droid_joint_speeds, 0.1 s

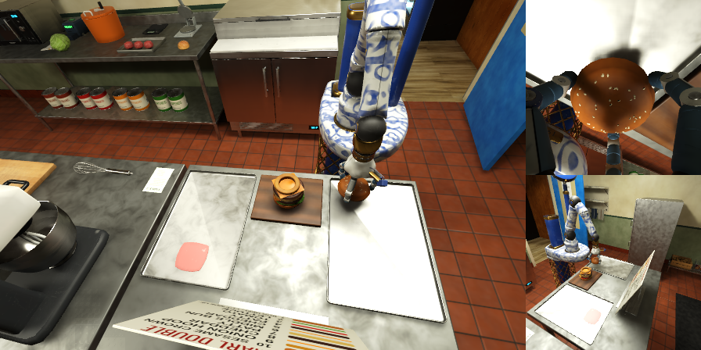R joints 7 17 6 136 -4 26 85, 374 -4 66, 1 0 -100, 14 -99 0, 96, tips 0 -57 146, 48 28 147, -48 28 146. Torso joints 578. Base. Camera 924 -136 755, -62 -20 -75, -19 98 -10

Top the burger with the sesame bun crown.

[0.01, -0.24, -0.08, -0.03, 0.11, 0.26, 0.20, 0.35, 0.000, 0.000, 0.000, 0.000, 0.000, 0.000, 0.000, 0.000, 0.000, 0.000, 0.000, 0.000, 0.00]
